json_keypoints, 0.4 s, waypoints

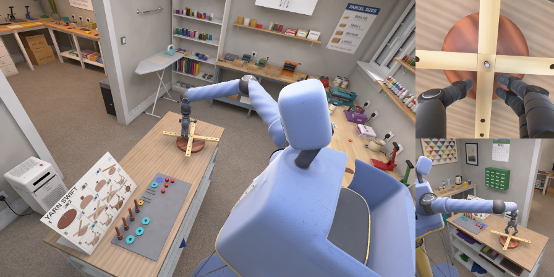R 859 -435 87, -4 -1 -100, -57 82 2, 48, tips 0 -36 177, 15 35 178, -15 34 178. Base. Camera 89 475 1093, 40 -65 -65, -78 -61 13
{"arm": {"points": [864.0, -433.7, 206.7, 878.3, -462.9, 86.3, 839.5, -407.0, 87.3], "thumb": [0.0, -35.9, 176.5], "index": [15.2, 34.9, 178.4], "middle": [-15.2, 34.3, 178.5]}, "base": [0.0, 0.0, 0.000]}

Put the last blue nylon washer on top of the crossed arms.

{"arm": {"points": [863.2, -433.5, 230.7, 877.9, -463.2, 110.5, 840.0, -406.8, 111.1], "thumb": [0.0, -35.6, 176.6], "index": [15.2, 34.7, 178.5]}, "base": [-0.2, 0.3, 0.000]}
